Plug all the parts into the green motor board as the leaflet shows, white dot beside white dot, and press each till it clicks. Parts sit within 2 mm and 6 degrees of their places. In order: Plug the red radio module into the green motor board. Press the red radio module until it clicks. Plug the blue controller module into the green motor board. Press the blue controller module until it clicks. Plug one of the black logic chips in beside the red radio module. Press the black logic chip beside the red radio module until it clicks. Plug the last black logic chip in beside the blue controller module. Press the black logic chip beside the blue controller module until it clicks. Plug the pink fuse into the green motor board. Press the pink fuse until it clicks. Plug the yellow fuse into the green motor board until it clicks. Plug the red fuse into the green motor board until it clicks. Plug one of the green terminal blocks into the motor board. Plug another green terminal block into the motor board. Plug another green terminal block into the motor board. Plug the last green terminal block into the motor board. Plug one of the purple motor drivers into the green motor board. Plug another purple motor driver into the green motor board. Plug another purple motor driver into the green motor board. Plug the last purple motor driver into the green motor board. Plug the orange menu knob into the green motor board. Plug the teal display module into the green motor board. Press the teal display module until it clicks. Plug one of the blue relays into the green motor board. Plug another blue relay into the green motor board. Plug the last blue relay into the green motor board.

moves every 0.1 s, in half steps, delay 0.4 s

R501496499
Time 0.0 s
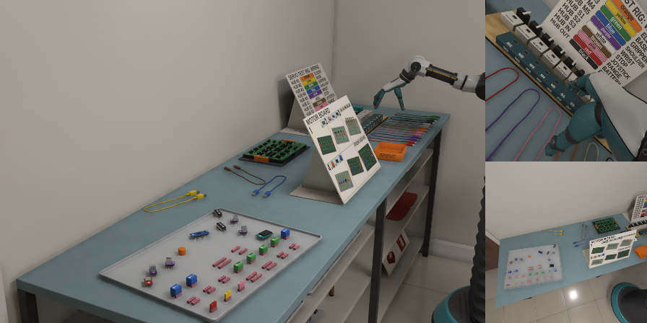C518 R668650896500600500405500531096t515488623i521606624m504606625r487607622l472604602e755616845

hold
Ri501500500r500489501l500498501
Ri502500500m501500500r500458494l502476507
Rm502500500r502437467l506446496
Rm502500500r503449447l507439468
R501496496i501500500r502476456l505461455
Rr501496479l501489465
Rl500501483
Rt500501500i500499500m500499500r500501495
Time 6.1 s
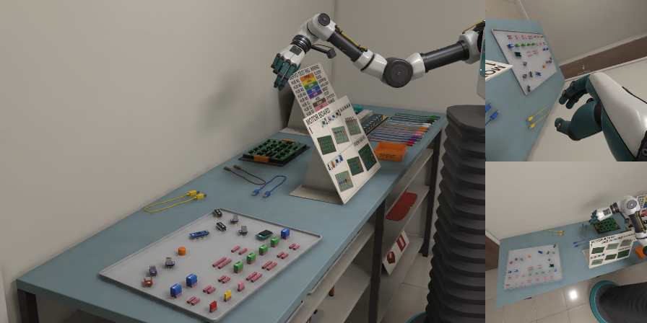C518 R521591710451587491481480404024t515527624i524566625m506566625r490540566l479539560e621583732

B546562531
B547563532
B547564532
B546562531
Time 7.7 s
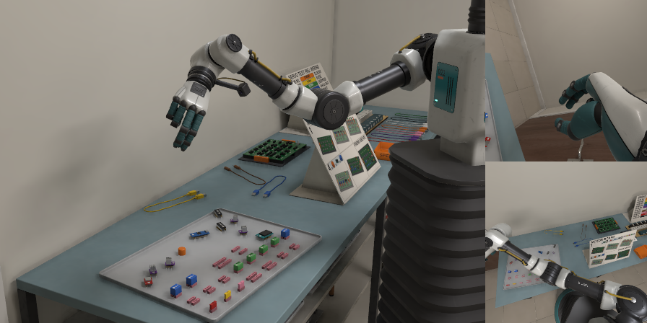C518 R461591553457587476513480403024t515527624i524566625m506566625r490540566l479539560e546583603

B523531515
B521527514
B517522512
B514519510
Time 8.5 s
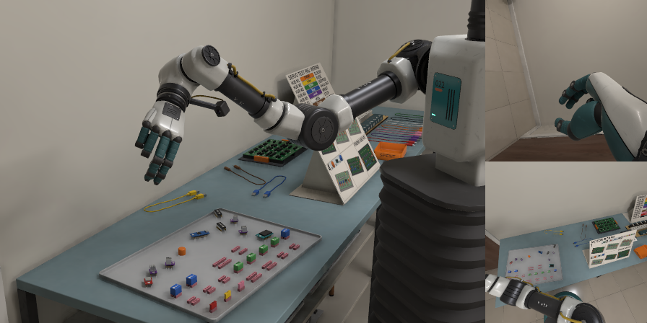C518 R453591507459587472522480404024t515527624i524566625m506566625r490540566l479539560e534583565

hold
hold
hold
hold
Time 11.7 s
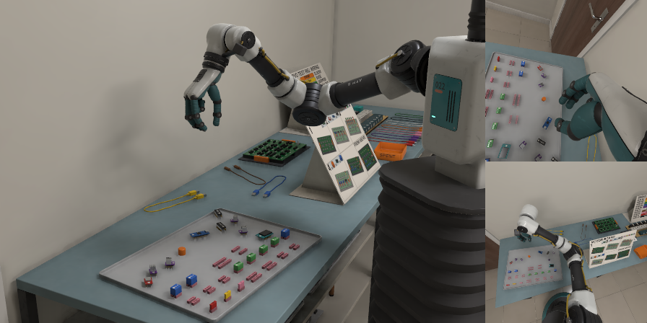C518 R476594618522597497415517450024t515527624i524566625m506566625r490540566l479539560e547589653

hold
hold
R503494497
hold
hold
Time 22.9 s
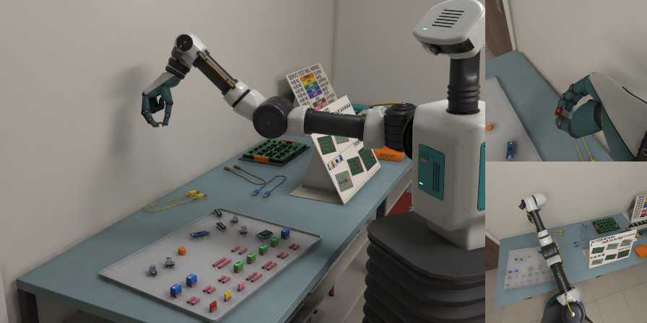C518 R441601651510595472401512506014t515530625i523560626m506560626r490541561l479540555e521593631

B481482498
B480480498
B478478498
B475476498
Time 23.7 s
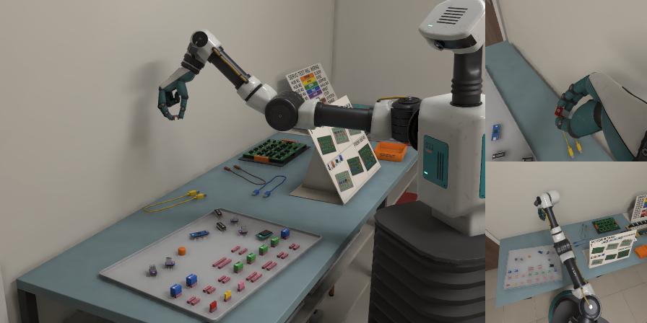C518 R452601673510595471401512507014t515530625i523560626m506560626r490541561l479540555e530593652

B468469497
B467467497
B466467497
B465466496
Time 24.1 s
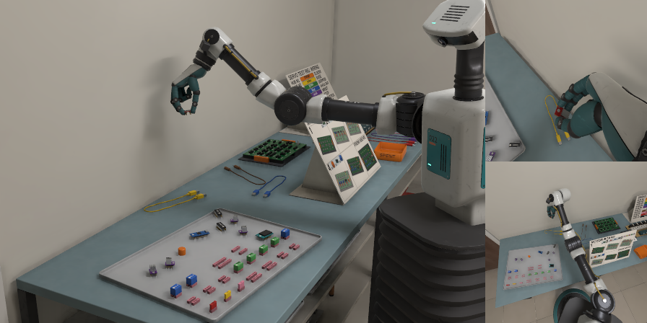C518 R460601690509595471401512508014t515530625i524560626m506560626r490541561l479540555e538593668

B464465496
B463464496
Rt500506498 B463464497
B462463497
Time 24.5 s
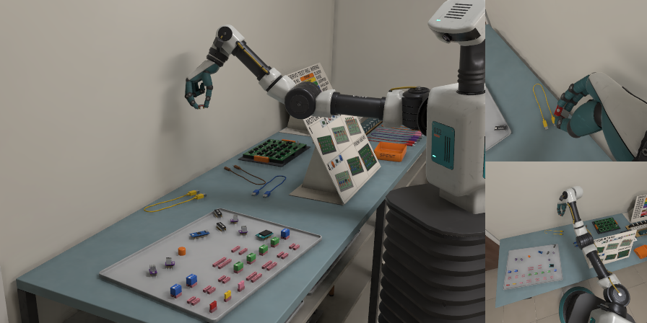C518 R469601707509595471401512509014t516530625i524560626m506560626r490541561l479540555e548593686

B461462497
B462463496
B461462496
B462463496
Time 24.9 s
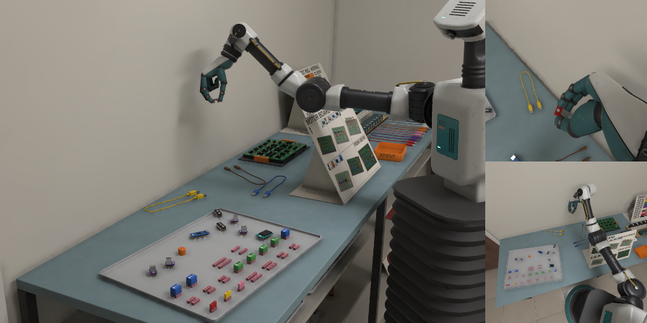C518 R481601731509595471401512510014t516530625i524560626m506560626r490541561l479540555e558593707

B462463496
B462463496
B462464497
B463464497
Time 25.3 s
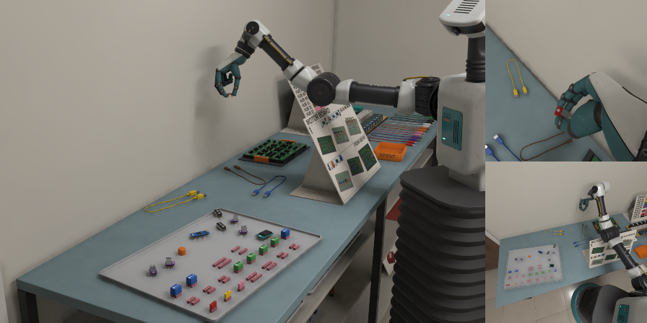C518 R491601750509595471401512511014t516530625i524560626m506560626r490541561l479540555e569593727

B463464497
B464465496
B466467497
B467468497
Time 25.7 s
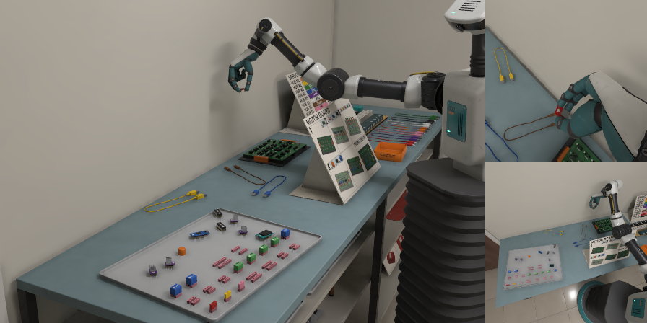C518 R502601771508595471401512512014t516530625i524560626m506560626r490541561l479540555e581593748

B468468497
B470470497
Rt499506499 B470471497
B472473497
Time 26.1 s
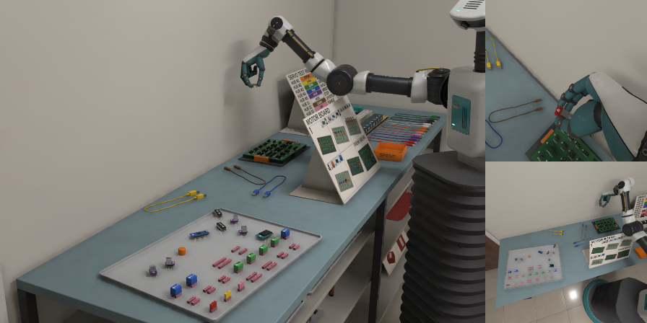C518 R513601791508595471402512513014t516530625i524560626m506560626r490541561l479540555e591593766

B474474497
B475476498
B477478498
B479479498
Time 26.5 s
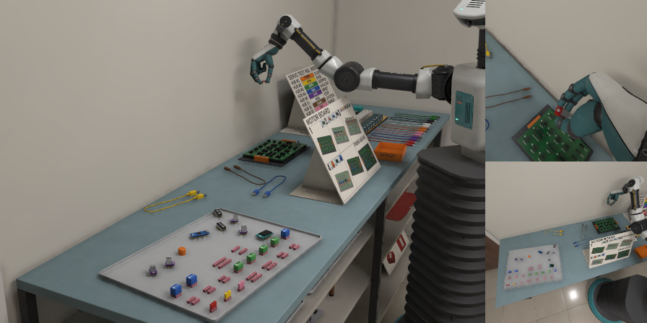C518 R523601808508595471402512514014t515530625i524560626m506560626r490541561l479540555e600593782

B481481498
B482483499
B484485499
B486487499
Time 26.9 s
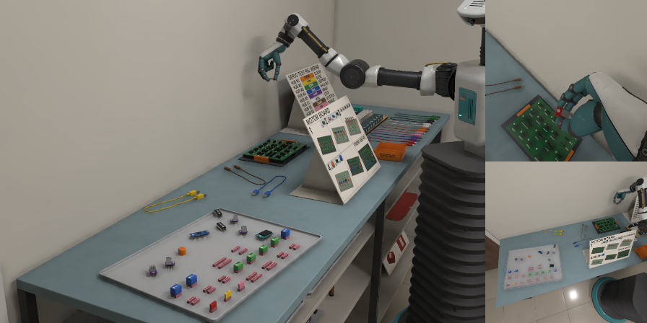C518 R530601821507595471402512514014t515530625i524560626m506560626r490541561l479540555e607593795

B489489498
B491491499
B494494499
B496496500
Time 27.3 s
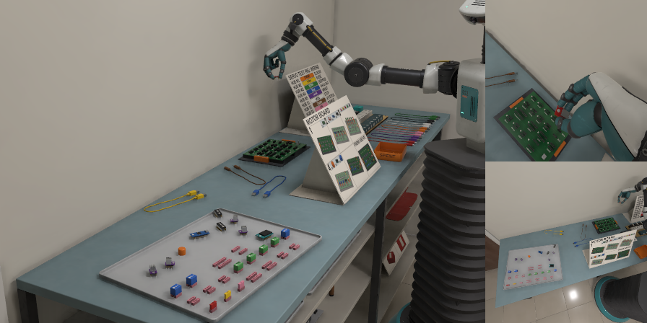C518 R535601829507595471402512515014t515530625i524560626m506560626r490541561l479540555e613593803

B498498500
Rt501506499
hold
hold
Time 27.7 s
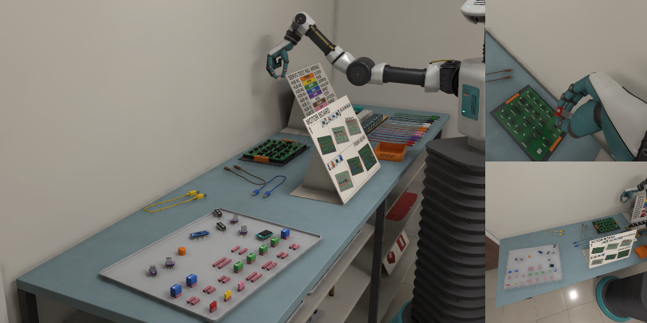C518 R537601833507595471402512515014t515530625i524560626m506560626r490541561l479540555e615593807

R504522504503504500500
R505550510507510501500
R506582514511516499500
R508598515514518499500
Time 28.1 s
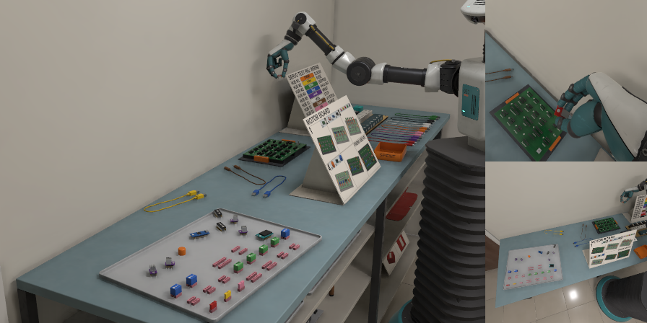C518 R537601833507595471402512515014t515530625i524560626m506560626r490541561l479540555e615593807

R513606512515520498500
R519608509518520498500
R527608506520520499500
R531610504518520501500
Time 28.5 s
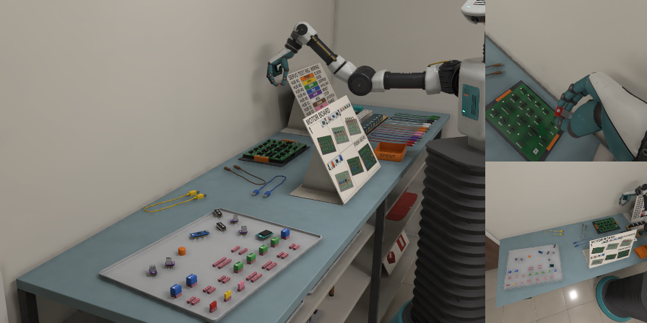C518 R538615836505597476404511524014t515530625i524560626m506560626r490541561l479540555e619608812

R535610500517520502500
R537606498517518502500
R537602495516516503500
R534590496514514505500
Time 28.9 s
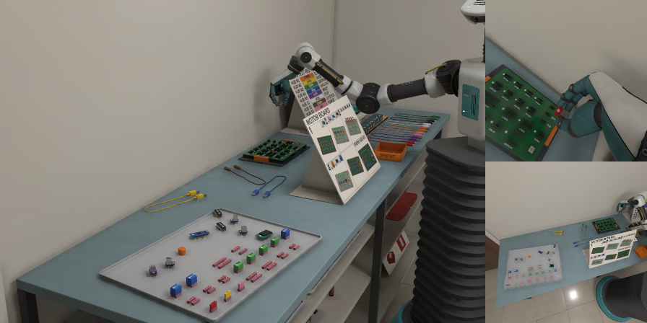C518 R542636838504599488408508538014t515530625i524560626m506560626r490541561l479540555e631626819

R527572497509510505500
R518552498506506503500
R510528501
R504510498501500501500
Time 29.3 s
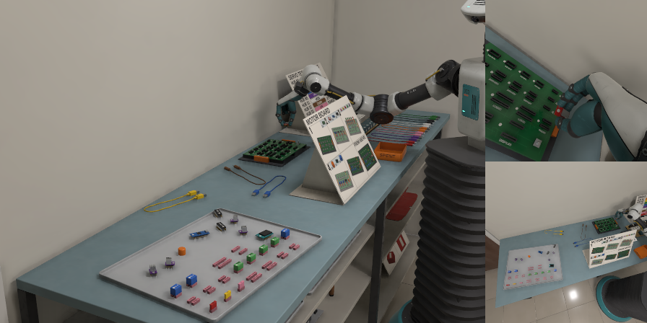C518 R548656838501600498413501549014t515530625i524560626m506560626r490541561l479540555e645637825

hold
hold
hold
hold
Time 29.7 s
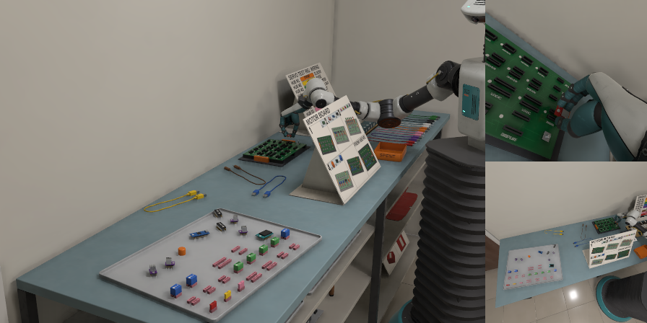C518 R550664839499600501414499551014t515530625i524560626m506560626r490541561l479540555e649640826

hold
R501496499t502506498
hold
R501496499
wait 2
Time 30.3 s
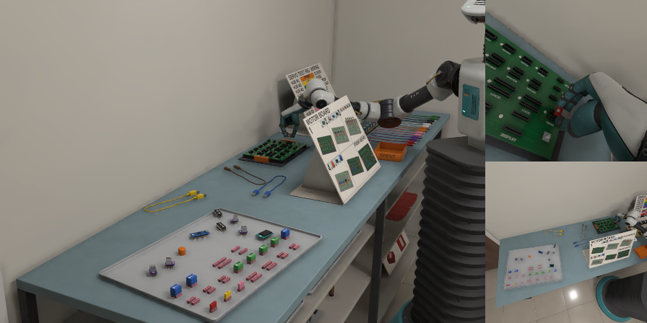C518 R550664839499600501414499551014t515530625i524560626m506560626r490541561l479540555e649640826

R503504500499498501500
R503512500497494503500
R503516500496492504500
R503512500496492504500
R503508500t499506499
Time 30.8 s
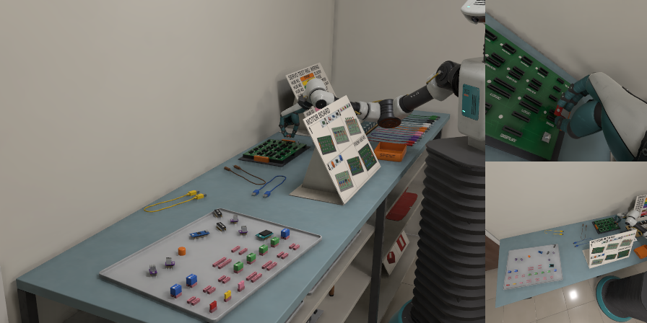C518 R550664839499600501414499550014t516530625i524560626m506559626r490541561l479540555e649640826

R503504500
R501502499
R503502497
R501500499
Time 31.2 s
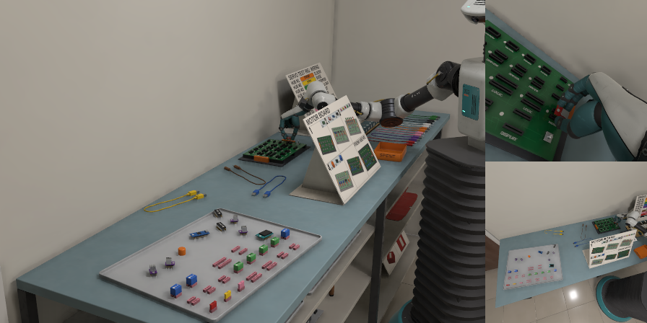C518 R550668839497600498411498546014t516530625i524560626m506559626r490541561l479540555e652639828

R503500500
R503500500
hold
hold
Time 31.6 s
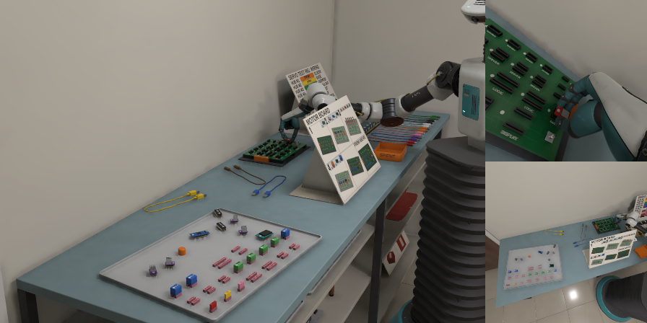C518 R549669839497600498411498546014t515530625i524559626m506559626r490541561l479540555e652639828

hold
Rt501503499i500499499m500499499
Rt500499500i500500501m500499500
Rt500498500i500502500m500502500
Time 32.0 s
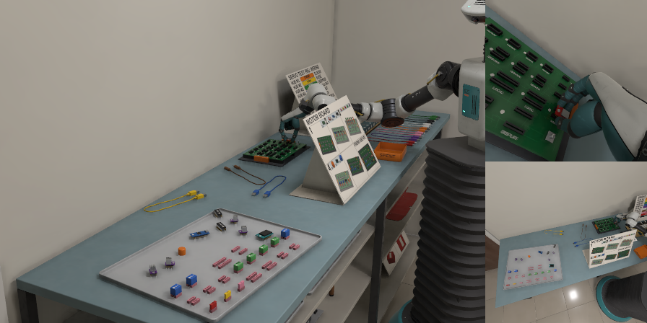C518 R550669839497600498411498546014t515530625i524559626m506559626r490541561l479540555e653639828

Rt500496500i500504500m500504500
Ri500504499m500504500
Rt500499500i500505500m500504500r500500501l500500501
Rt500502500i500502500r500500502l500499502
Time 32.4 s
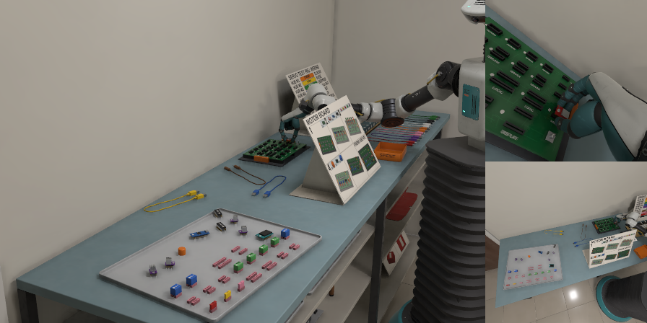C518 R550669839497600498411498546017t515528625i524560626m506561626r490541561l479540555e653640828

Rl500498503
R501492499r500500502
R501484499r500500502l500500502
R503474497r500500502
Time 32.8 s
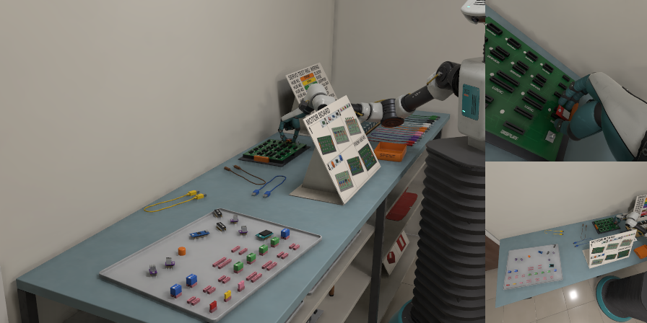C518 R550669839497600498411498546023t515527625i524565626m506565626r490541562l478540556e653640828

R503464497r500500502l501500501
R503466497l501500501
R503480500
R503492500
hold
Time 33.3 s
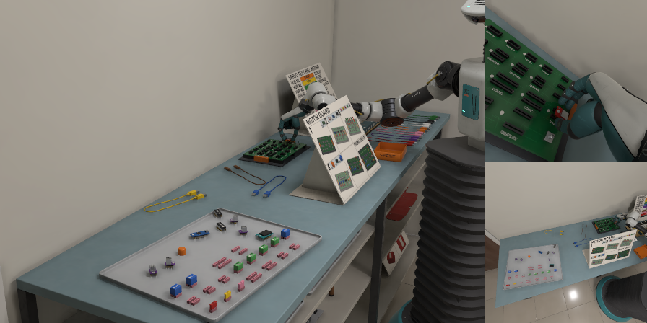C518 R550667839497600498411498546022t515528625i524565626m506565626r490541565l478539559e652638829

hold
R500496500502500491500t500507500i500494500m500494500
R499496499503502484500
R495496493506502476500t500507500i500494500m500494500
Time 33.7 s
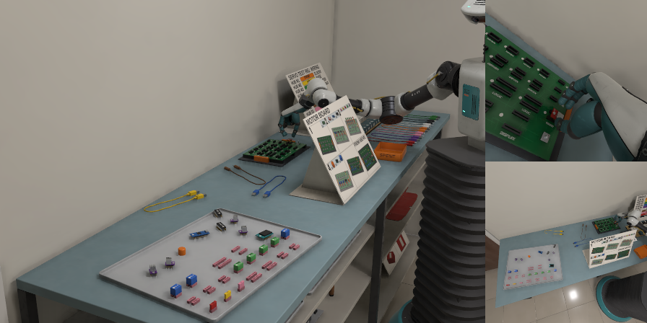C518 R550664839497600498411498546022t515528625i524565626m506565626r490541566l479539559e652637829

R495496493507502471500t500506499i500493499m500494499
R495496493507502469500t500506500i500494500m500494500
R497496494507502469500t500505500i500494500m500494500
R497496494506502473500t500505500i499495500m500495500
R497496494505502477500t500504499i499497499m500497499
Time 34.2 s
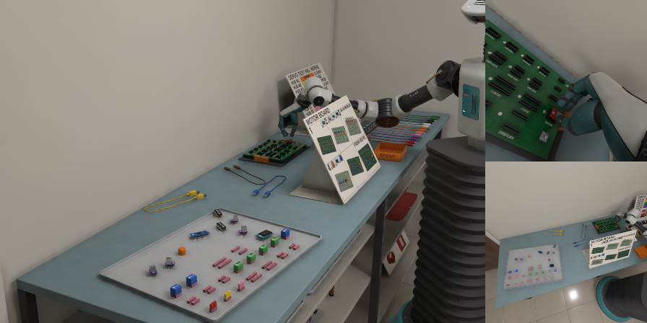C518 R549664839508600501412506547009t515535625i524559626m506559626r490541566l479539559e642640820

R500496497503500484500t500508497i499495498m499496498r500500499l500500499
R503496497t501513495i498493497m499494497r500500497l500500497
R504500498t500505498i499497499m500498499l501500497
R504504498t500503499r500500497
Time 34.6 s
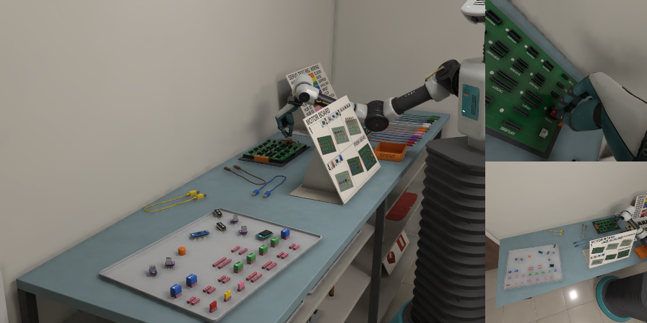C518 R549664838527596504415521549000t515541625i524552626m507552626r490541566l479539559e630637808

R503506500r500500497l500501498
R501506499
R501506499r499501498
R503506497
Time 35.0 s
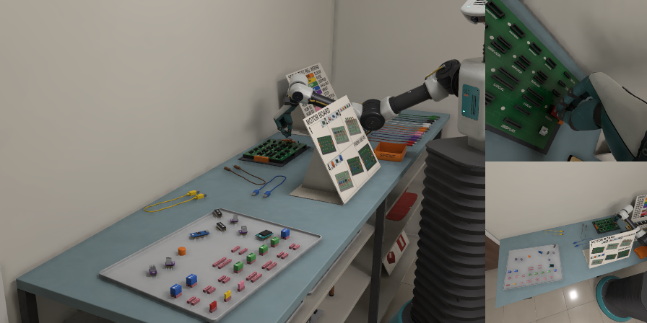C518 R549664838532595505417525549000t515543624i523551625m506551625r491541563l479539557e628636806

R504506498
R504506498
R504508498
R504510498
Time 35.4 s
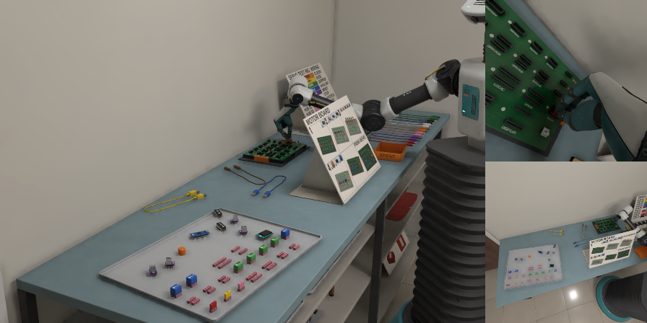C518 R548666838532595505417525549000t515542624i523551625m507551625r490541560l479540555e629637806

R504512498
R504516498t501508498i500497499m500498500r500500501
R504518498
R506520500
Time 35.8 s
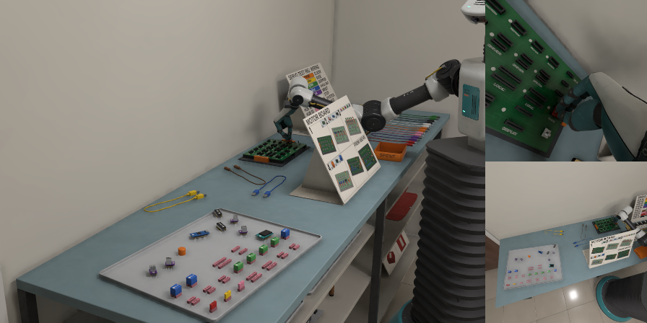C518 R548667838531595505416525549000t515542624i523550625m506550624r490541560l479540555e629637806

hold
hold
hold
hold
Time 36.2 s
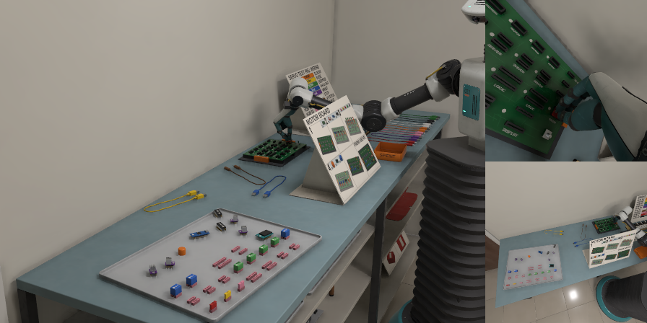C518 R548668838531595505416525549000t515541625i524549625m506549624r490541561l479540555e629637806

R506506497
R506498497
R506492497500500500500
R506484497
R504472498
R504462498t501508497i498496499m499497498r500500499
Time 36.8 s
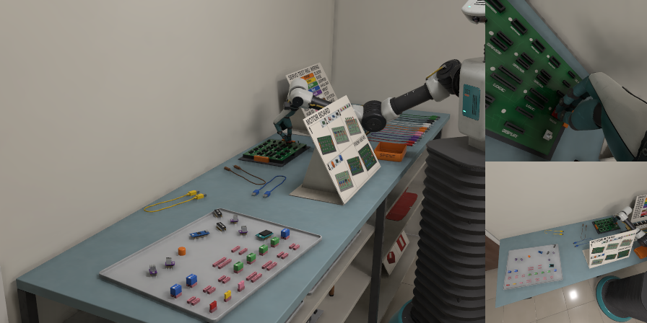C518 R548668838531595505417525549000t515541625i524549625m506549624r490541561l479540555e629637806

R504458498t501509497m499496498l500500499
R504462498t501510496i498495498r500501498l500501498
R503472500t501511496i499494498m500495498r500501498
Rt501512496r500501498
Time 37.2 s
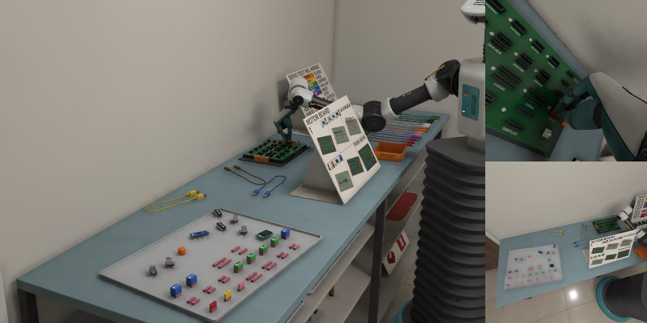C518 R549665838531595505416525549000t515543624i524550625m507551625r490541561l479540555e629637806

R501494499t501512495i498494497m500494497r500501498l500500499
Rt500504499i499498499m500498499r500501498l500501498
Rt500502499i499499499m500499499r500500501l501500500
Rm499499500r500499503l501499502
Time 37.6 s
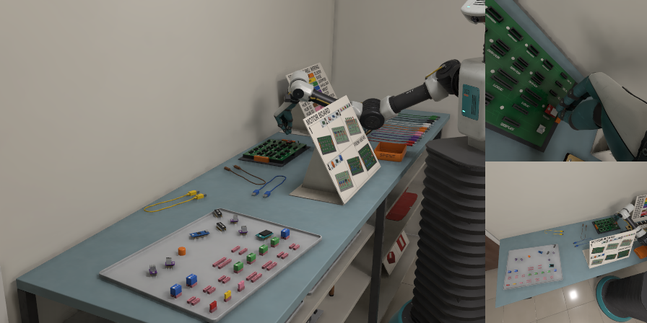C518 R549660838531595505416525549000t515543624i524550626m506550625r490542559l478541553e628635807

Rl501499503
Rt501504498m499498499r500499502
R501484501t501501499i500501500m500501499r500499501
R502464507496498502500t500487501i502513502m501514501r500500502l500500502
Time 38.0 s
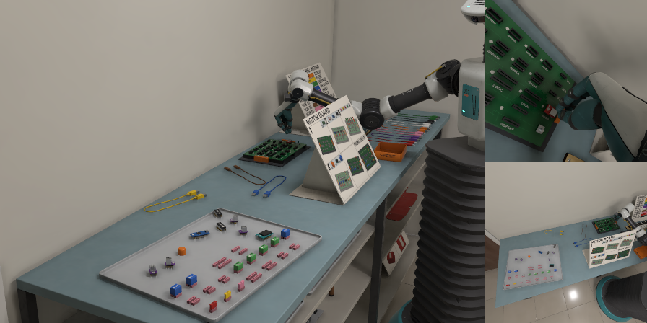C518 R549660838531595505416525549000t515542624i524551625m507551625r490542559l479541553e627635806

R499434513492492503500t500473501i502526502m501528502r500501503
R498412520487488505500t500470500i500529500m500529500r500501503
R495392523483482506500m500520499r500500502l500500502
R495382523478480510500t500490499r500500502
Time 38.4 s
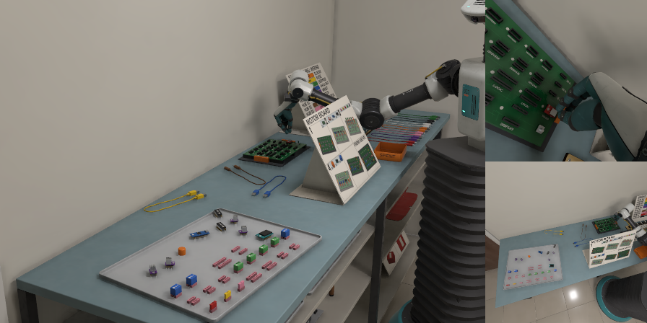C518 R548658838531595504416525549000t515541624i524554626m506554625r490541561l479540555e627634807

R495378514475476513500i499503499r500499501
R493376505475474515500r500499501l500499501
R488380486477474517500
R481388464480476517500r500499501
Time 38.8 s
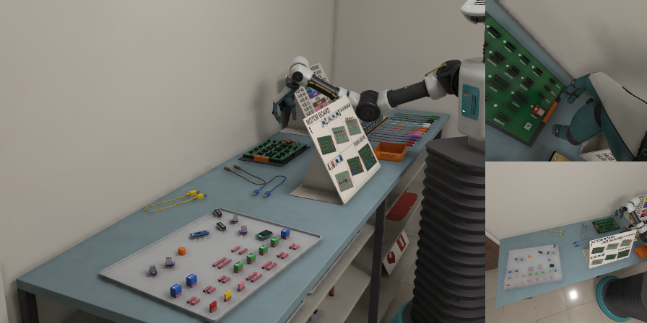C518 R547640842527596497411526537056t515512624i524582626m507583625r490542564l478540558e623622811

R473402440482480514500l501500501
R468416422489484509500
R469434418495488506500
R474448422499492501500
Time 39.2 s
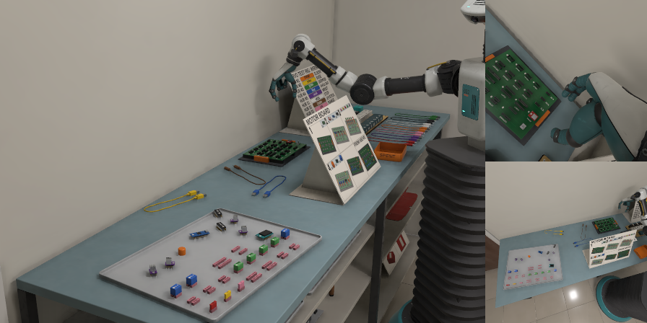C518 R544620842520597487404522520058t515510624i523583625m507584625r490541565l478539559e618606811

R483466444500496500500
R493480469
hold
hold
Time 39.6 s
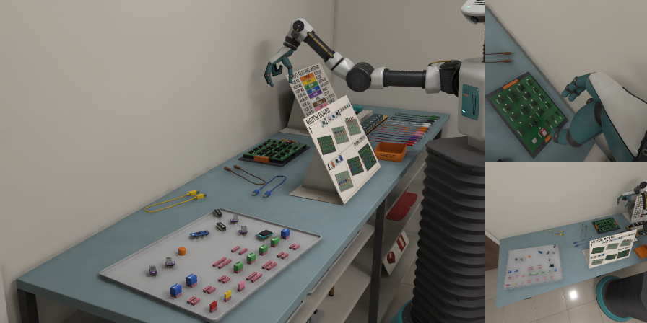C518 R537605826516597482402517508058t515510624i523583625m507584625r490540566l479539559e612596801

hold
hold
hold
R506498497
